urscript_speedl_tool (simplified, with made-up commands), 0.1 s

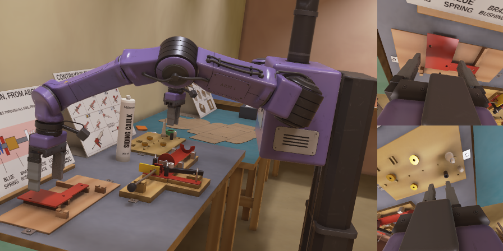R -18 407 1934, 1 100 -1, 45 0 90, 28. L -310 429 1158, 0 100 0, 28 0 96, 94. Base. Camera 492, 2 21 98, 99 -12 0

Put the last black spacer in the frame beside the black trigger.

right: speedl(in_tool([0.017, 0.025, 0.017, 0.00, 0.00, 0.00]), a=5)
right: rq_move(178)
left: speedl(in_tool([0.000, 0.000, 0.000, 0.00, 0.00, 0.00]), a=5)
left: rq_move(0)
set_base([0.000, 0.000, 0.00])
